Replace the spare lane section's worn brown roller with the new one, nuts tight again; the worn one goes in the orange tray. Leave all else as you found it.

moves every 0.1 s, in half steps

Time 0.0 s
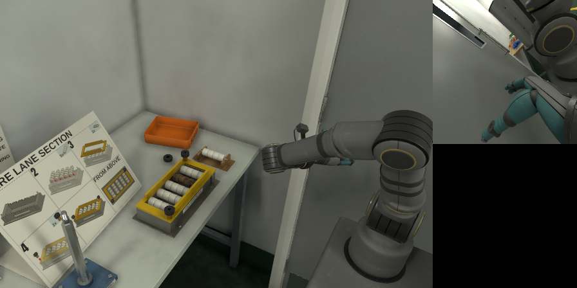C535 R583632445557495582578533447081t513490603i518589604m503590605e579583376

R500500502
hold
R498500502504500503500
R496500501511500508500
R494500499520502513500
R490500499529504520500e503500496
R488502498539504526500e502500498
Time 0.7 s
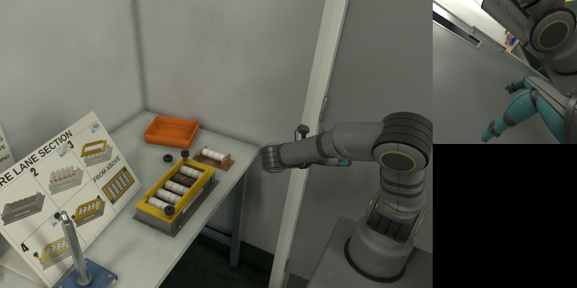C535 R582632444558491581576543450081t513490603i518589604m503590605e579584375

R484502498546506533500e504498499
R480504497555508540500e503500492
R477504495562510547500e501502490
R473508492569514554500e502502488
R467510489574518559500e504502488
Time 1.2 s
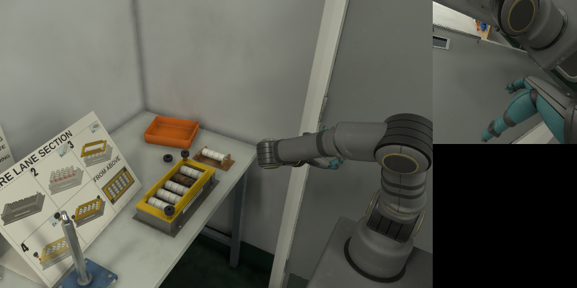C535 R578633443568479571555578471081t513490603i518589604m503590605e579584374

R463514489580522566500e504502488
R457516490585526573500e504502488
R453518487586532579500e504502486
R445520488587538585500e506502485
R437520487586542589500e506504485
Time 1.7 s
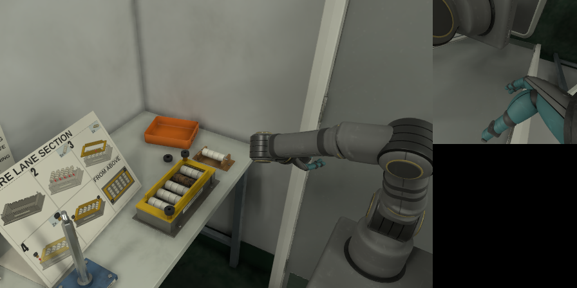C535 R570636439589486543505598521081t513490603i518589604m503590605e580584371

R429520488586546595500e508504485
R421518487583552599500e508504483
R413516488578556604500e508502483
R405510488572560607500e508502483
R399504488565562608500e510502483
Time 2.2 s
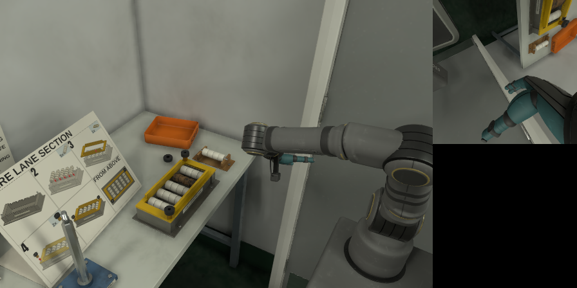C535 R554642435592538513467556576081t513490603i518589604m503590605e581585367

R395496487559564609500e510504483
R393488487551566610500e512504484
R393478487543566611500e512504484
R395470487535564610500e512502486
R399462486530562605500e512502486
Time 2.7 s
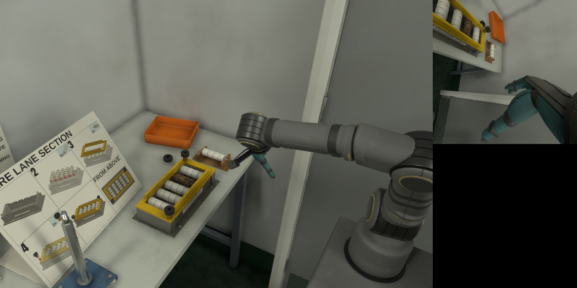C535 R530641431541591504488501599081t513490603i518589604m503590605e583586364

R405456485522560602500e512502486
R413452484515558597500e510504487
R422450483509554592500e510504487
R430450484504550585500e510504489
R438452483501544577500e509502491
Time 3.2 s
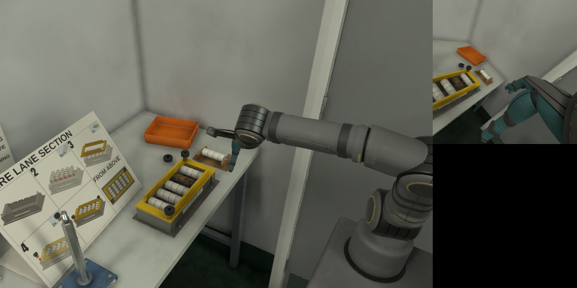C535 R510632428476596511532497595081t513490603i518589604m503590605e585586361

R448454484498538568500e507502491
R458458486496534560500e507502493
R465462487495528552500e507502493
R473468490494522542500e505502495
R481476493496516532500e505500497
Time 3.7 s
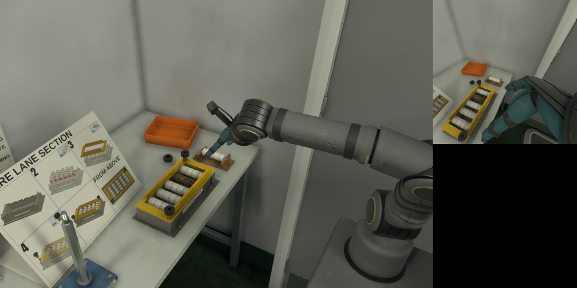C535 R499622424441579519551517585081t513490603i518589604m503590605e587587360

R486484496497512520500e502500498
R492492499498506512500e500500498
hold
R500498502
hold
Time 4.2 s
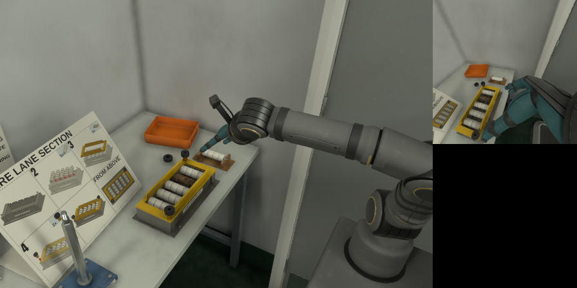C535 R497620424435573521553524582081t513490603i518589604m503590605e587587360

hold
hold
hold
hold
R499500504
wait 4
R501500504
Ri501500500m501500500
Ri502500500
Rm502500500
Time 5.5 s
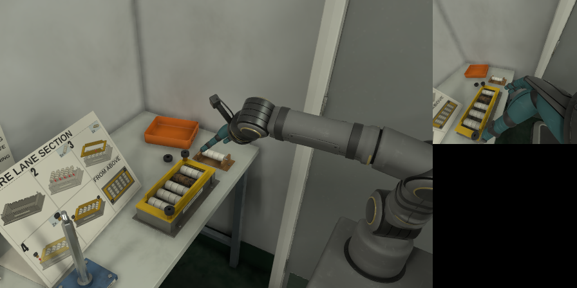C535 R498620424435573521553523582081t513490603i520589604m505590605e587587360

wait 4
R500500502
R500510502e500512502
R500526502e500528502
R500540502e500542502
R500542502e500544500
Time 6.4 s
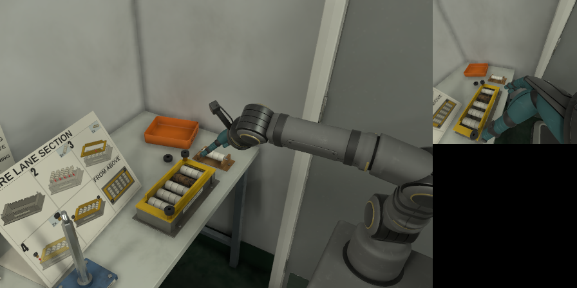C535 R497625424435573521553523582081t513490603i520589604m505590605e587590360

R500530502e500530500
hold
hold
hold
B502500500
B510500502
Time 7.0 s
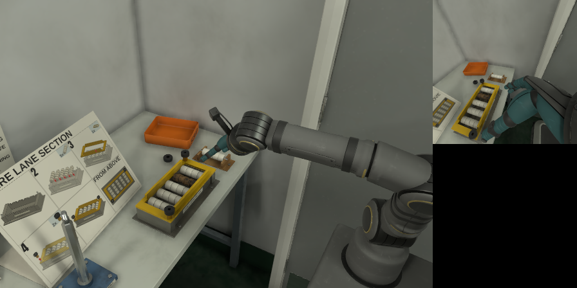C535 R497627424435573521553523582081t513490603i520589604m505590605e587594360

B523499504
B538499506
B551499507
B560499509
B564499510
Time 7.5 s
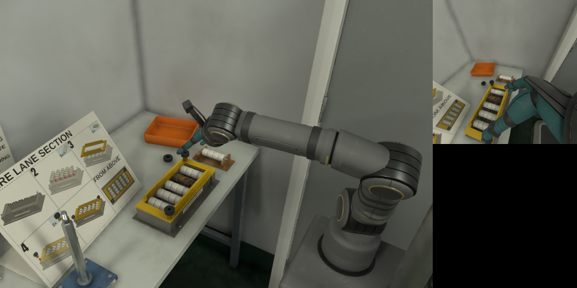C535 R480627433434573520551523583081t513490603i520589604m505590605e571594370

B564499510
B559499509
B550499508
B538499506
B524500504
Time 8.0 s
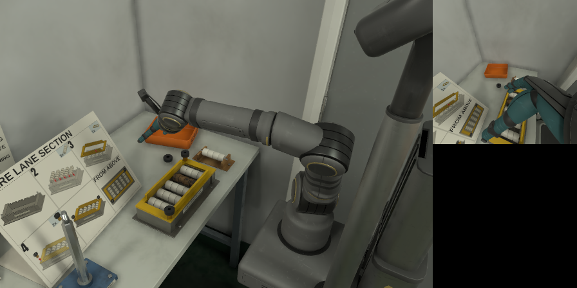C535 R456628444434573518549523584081t513490603i520589604m505590605e549594384

hold
hold
hold
hold
hold
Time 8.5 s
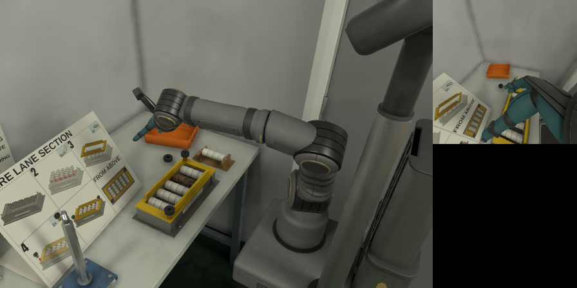C535 R454627445434573517548523584081t513490603i520589604m505590605e547594385

R505516495491508493500t500504501i500493501m500496500
R510532485482516483500t500509501i500487501m500490500
R518558474470528471500t500511501i500486501m500488500
R523574467463536464500t500513500i500488500m500488500
R526588461460544458500t500511500i500489500m500488500
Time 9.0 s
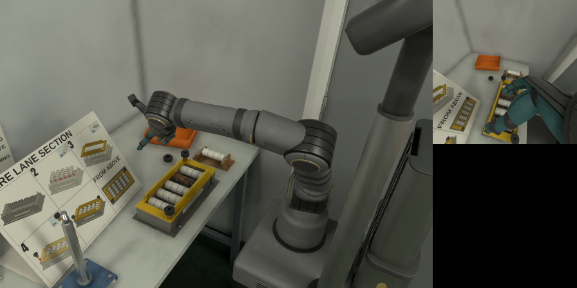C535 R457636441446583515562527574063t513501605i520574606m505578605e541595387

R528592458460550454500t500511500i500496500m500489500
R528596458463554450500t500506500i500496500m500495500
R528596458467554449500t500501500i501500500
R526592461471552451500t500511499i500493499m500495499
R523584465476548456500t500501500i500498500m500498500
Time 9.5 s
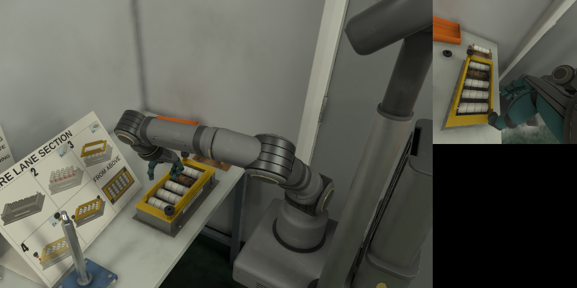C535 R463656431482598506591515539045t513511605i520567605m505569605e522604388

R518566472483538465500t500510499i499495499m500495499
R515546482490526474500t500497500i500502500m500501500
R509524491494514485500
R505510497
hold
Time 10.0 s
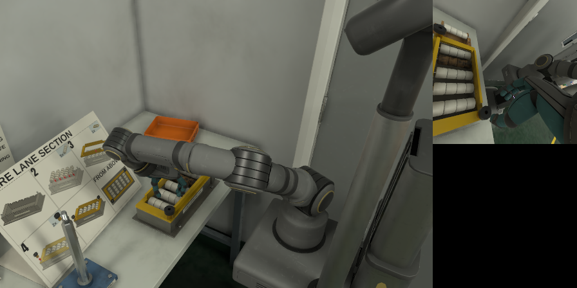C535 R467665427500600500598500520041t513513604i520566605m505567605e514612389

hold
hold
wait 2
R500524502t500503500i500499500m500499500e498502500
R498546502t501513498i500494499m500495499e492510497
R498564500t500504500i500499500m500499500e489518494
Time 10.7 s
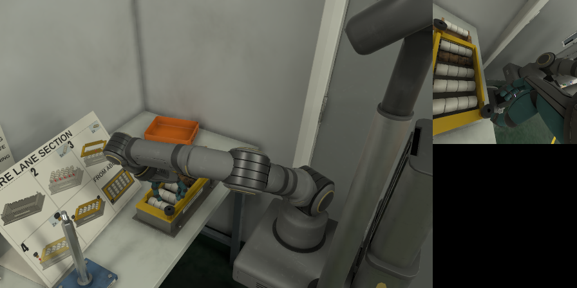C535 R466670427500600500598500520034t513518604i520563605m505565604e513612389

R498564500t501513498i500493499m500494499e489520492
R500558502t499494501i500502501m500501501
R500546502
R502530502t499492501m500502501
hold
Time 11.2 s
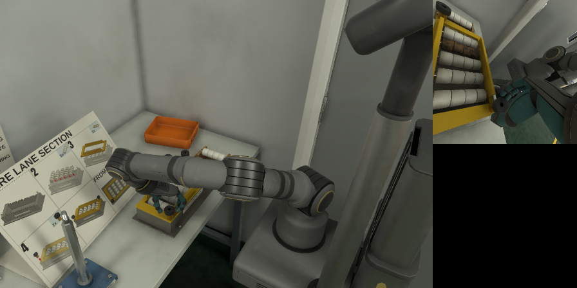C535 R466680427500600500598500520037t512515604i520565606m505565605e511616388

hold
hold
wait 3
R500500502500498500500t500505500i500494500m500495500
R502500502500494500500
R502500502500484500500t500505500i500494500m500495500
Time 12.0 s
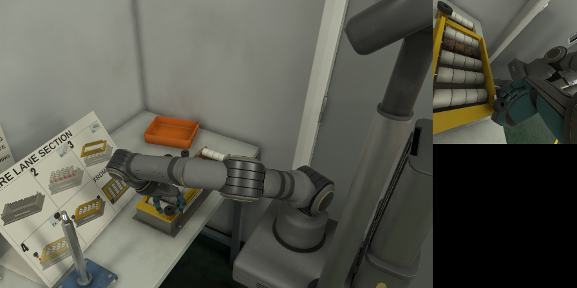C535 R466680427500600500598500522030t512518604i520560606m505560605e511616387

R502500500500472500500t500504500i500494500m500495500
R500500500500452500500t500504500i500494500m500495500
R502500500500432500500t500499500i500494500m500495500e538476473
R500498502500406500500t500501500i500498500m500499500
R500498502500384500500t501513497i499493498m500495498e577448471
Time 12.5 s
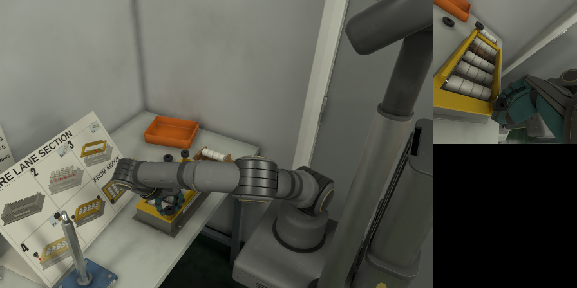C535 R467680427500600500579500561025t513519605i520556606m505556606e517613383

R500498502502370500500t502526491i498488495m499490495
R500498500502364500500t503533486i498483493m499486493e602428496
R500498502502364500500t503531487
R500498502500366500500i498482494m500486494
R499496504500366500500i497483494
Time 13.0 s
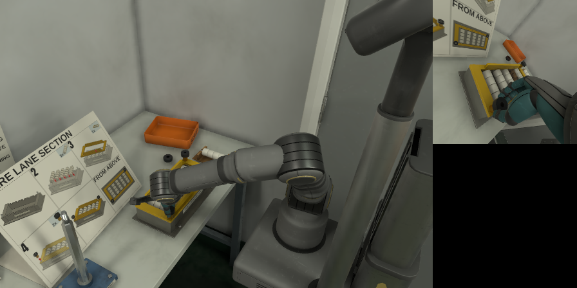C535 R467680427500600500494500600021t512522604i522554605m505555605e536599383

R500496502500366500500t504531487e584430589
R500496502500368500500
R500496502500372500500
R500500500498392500500
R500500500498416500500
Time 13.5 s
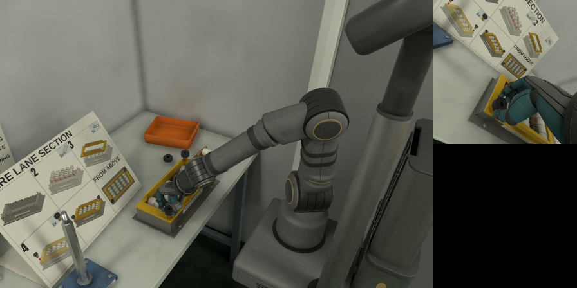C535 R467680427500600500418500558021t512522604i521555606m505555605e551587403

R500500500498434500500
R500498500500442500500
R500498502500446502500
R500500502500450500500
R502500502500454500500
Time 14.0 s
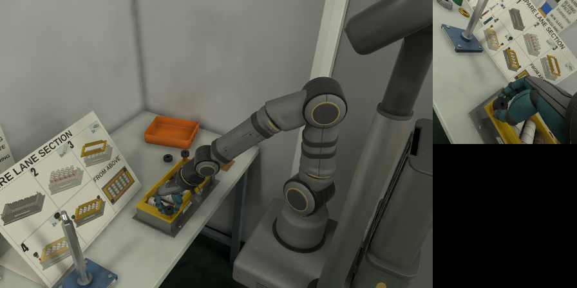C535 R467680426500600500402500519020t511522604i521555606m505555605e554585414

R502500502500456500500t506530487i496482493
R502500502498456500500
R500498502498454500500
R500498502498446500500
R500498500498420500500
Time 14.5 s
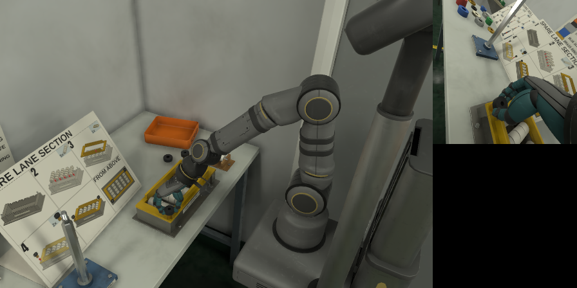C535 R467680427501600502401501485021t515523604i519557606m505555605e552585417

R498498500496394499500t502529488i498480493
R498498500496374501500
R500498500496366501500
R500498500496364501500
R500498500498364500500
